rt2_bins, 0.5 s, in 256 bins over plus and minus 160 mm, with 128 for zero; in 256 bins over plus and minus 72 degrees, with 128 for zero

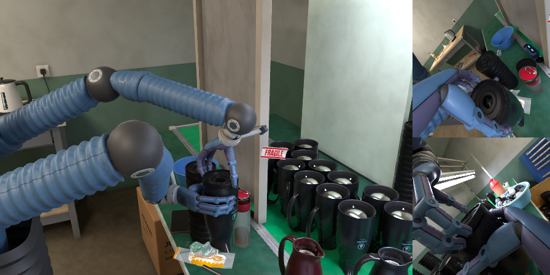R 793 -169 997, 99 -10 0, -10 -99 0, 115, tips 13 -30 137, 22 101 144, 5 99 144, -11 101 138. L 781 -169 1048, -2 -4 -100, 35 -94 3, 103, tips 15 16 142, 23 -102 142, 6 -103 142, -11 -97 137. Camera 415 -1094 1574, 31 88 -37, 94 -34 -4

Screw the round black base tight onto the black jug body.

0 128 128 128 128 128 128 35 128 128 128 128 129 129 128 128 128 128 128 128 127 127 128 128 126 46 61 128 128 128 128 128 128 128 128 128 128 128 128
